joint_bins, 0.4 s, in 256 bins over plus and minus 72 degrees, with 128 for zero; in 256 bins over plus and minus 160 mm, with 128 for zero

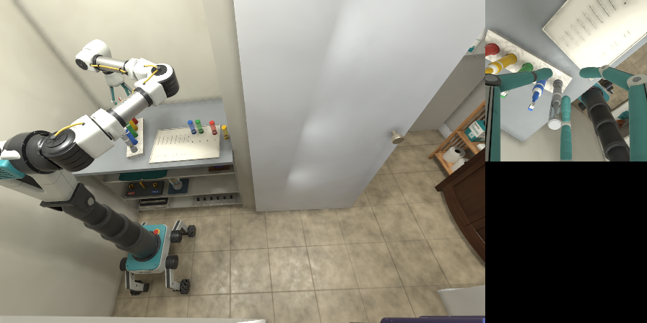R joints 93 43 -84 116 96 -98 -123, 515 -141 295, -2 -1 -100, -96 -29 3, 46, tips 0 -30 200, 26 15 199, -25 14 199. Torso joints 479. Base. Camera -408 -776 998, 59 6 -81, -2 -100 -9

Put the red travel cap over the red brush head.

124 146 126 126 123 132 151 67 128 128 128 128 128 128 128 128 128 130 128 128 128
